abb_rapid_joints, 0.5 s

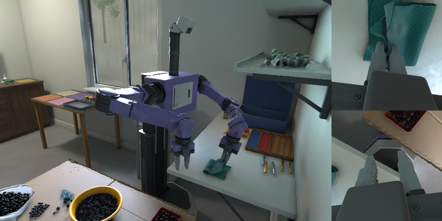R joints 148 79 20 128 -64 -88 102, 383 -327 111, 0 1 -100, -55 -84 -1, 33. L joints 68 0 104 67 -67 -114 22, 479 -88 67, -17 -8 -98, -97 -17 18, 9. Torso joints 753. Base. Camera 843 -967 651, -62 71 -33, 75 67 2
T_ROB_R: MoveAbsJ [148.0,78.7,19.9,128.4,-64.0,-88.0,102.3], vmax, fine, tool0;
T_ROB_R: g_MoveTo 33.4;
T_ROB_L: MoveAbsJ [67.9,-0.1,103.9,67.0,-67.2,-114.3,22.2], vmax, fine, tool0;
T_ROB_L: g_MoveTo 8.6;
Set_torso [752.7];
Set_base [0.0,0.0,0.0];

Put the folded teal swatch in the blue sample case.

T_ROB_R: MoveAbsJ [148.2,78.8,19.9,128.5,-64.0,-88.2,102.4], vmax, fine, tool0;
T_ROB_L: MoveAbsJ [72.7,4.2,101.8,78.0,-64.1,-115.6,38.3], vmax, fine, tool0;
T_ROB_L: g_MoveTo 4.6;
Set_base [-0.1,0.0,0.0];
